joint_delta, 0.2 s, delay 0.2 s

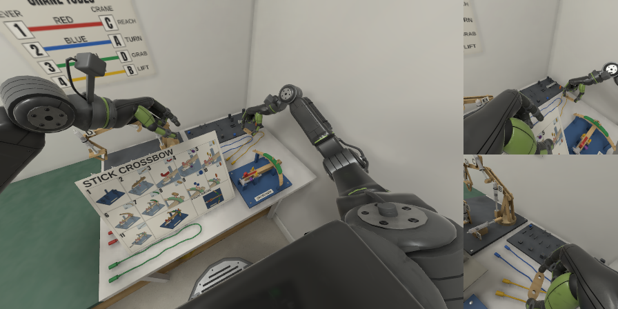R joints 42 46 -19 78 77 -76 -6, 560 -322 175, -11 36 -93, 95 32 1, 30, tips 15 16 124, 15 76 125, 7 45 63, -10 42 56, -22 42 51. L joints 77 35 -57 112 78 -65 68, 451 -24 364, -23 -62 -75, -94 34 1, 19, tips 15 -23 124, 15 -71 126, 6 -43 74, -10 -40 66, -21 -39 60. Torso joints 460. Base. Head -24 49. Camera 95 -32 626, 60 -27 -75, -41 -91 0

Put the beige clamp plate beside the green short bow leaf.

R500500500498500500499485t500509499i501491499m500500500r500500500l500500500 L501499499499499500501499t501500500i500500500m500500500r500500500l499500499 B498542404
